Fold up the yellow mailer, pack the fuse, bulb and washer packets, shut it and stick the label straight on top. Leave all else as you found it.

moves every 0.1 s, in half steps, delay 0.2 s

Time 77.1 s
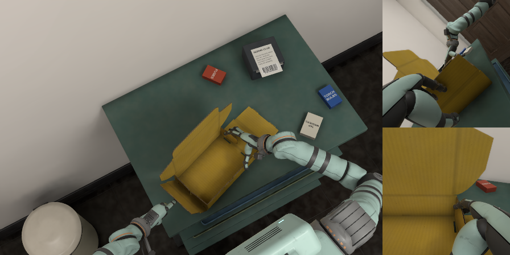C569 R515910386444575466458509590081t515468588i519609590m500611590e616884347 L465899340526591533444542429019t512472604i518414605m504466554e407825261

Rt493502501 L554502559509500495500i500495498
Rt494502502 L543528550508498493500i500492497
Ri475513479 L529544533506498495500i500492497
Rt495502502m517467508 L517548517i500492497
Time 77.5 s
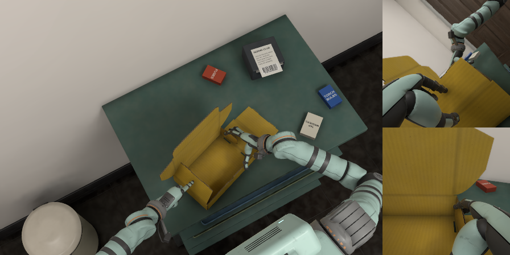C569 R515910386444575466458509590081t515468588i519609590m500612590e616884347 L475900351530588537446548431019t512472604i518414605m504466554e411847264

L512538508491500508500i501494497e518546505
L512524505479502518500e521544506
Rt494502501 L508512503472500522500
L504506505470498523500t502496499i501497498
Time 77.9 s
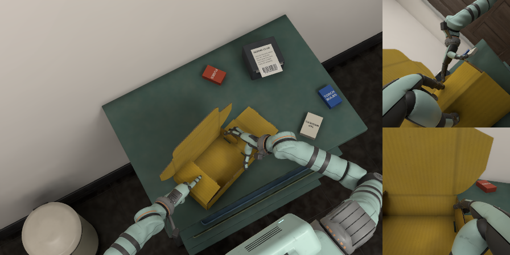C569 R515910386444575466457509590081t515469589i519610590m500612590e616884347 L479909354525592531443540428024t512473604i518406602m504466554e415856266

L502506506471500525500t503493498
Ri475513478m517466508 L504506505472500522500t503491497i501496498
L503504503482500513500t502491497
L501500502494500505500
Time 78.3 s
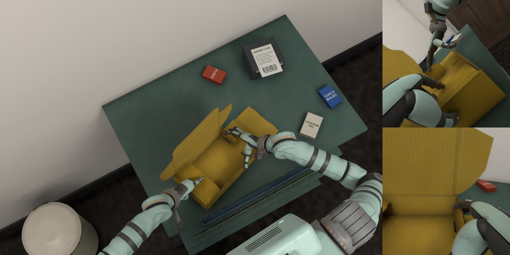C569 R515910386444575466457509590081t515468588i519610590m500612590e616884347 L479911354509599511439514422022t514470604i519405602m504466554e418853275

hold
hold
Lt502493498i499506503
Li499508503
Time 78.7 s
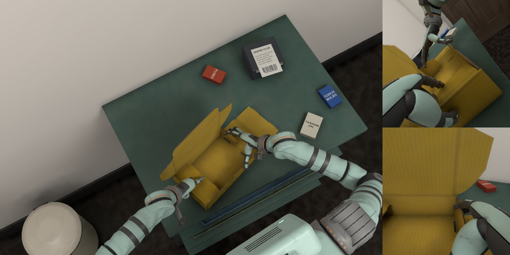C569 R515910386444575466457509590081t515468588i519610590m500612590e616884347 L478911353506599508439510422021t514469603i519403601m504466554e418852276

hold
Lt503493497i500503501
Ri475513477 Li500499500
Li500498499
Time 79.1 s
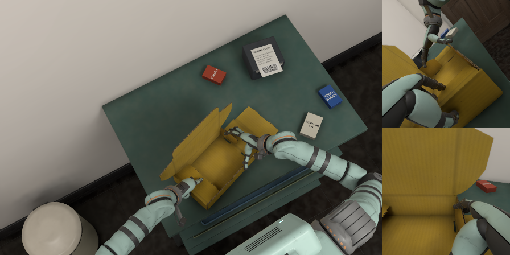C569 R515910386444575466457509590081t515468588i519610590m500612590e616884347 L478911354506599508439510422019t514469603i518410604m504466554e418852276

Li500498499
Ri475514477
hold
hold
L508498506495500504500t499498499i495515504m501497507
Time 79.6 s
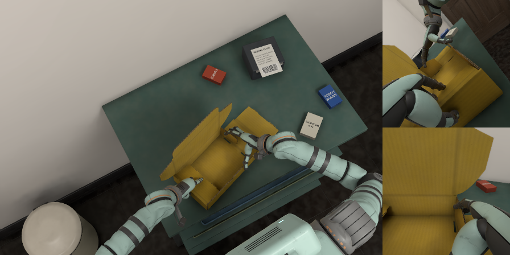C569 R515910386444575466458509590081t515468588i519610590m500612590e616884347 L478911354506599508439510422019t515469603i518409603m504466554e418852276

L513498512491500508500t500486494i495528505m501497505
L515500514488500508500t502474486i497538502m501497502
Rt495502502m517466508 L511502512488500508500t504469484i500527501m500500498
L507502508489500509500t505470484i501519498m500500497
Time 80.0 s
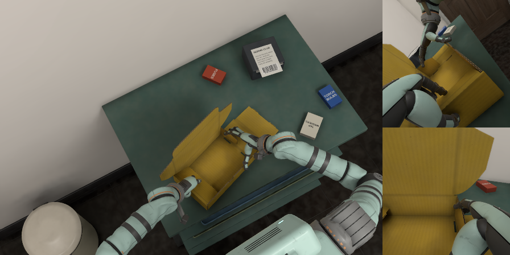C569 R515910386444575466458509590081t515468588i519611589m500612589e616884347 L480911355502600503438503421011t513471603i514431608m505464558e420851281

L504502505491500508500t505462484i503525487m500500498
Rt494502501 L504504502491500505500t506456481i503526486m500500498
Ri475511479 L504506502t505458482m500500498
L503508500t506458479i501525488m500499498
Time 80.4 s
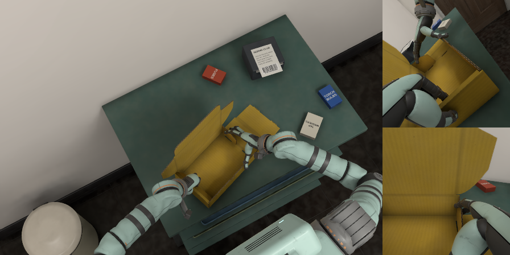C569 R515910386444575466458509590081t515469589i520612589m500613589e616884347 L480911355496600496438494421002t512467605i516442607m505463555e421848285

Ri475510480 L498508501498500501500t507457477
L498508501
L502510499i501528488
Ri475510481
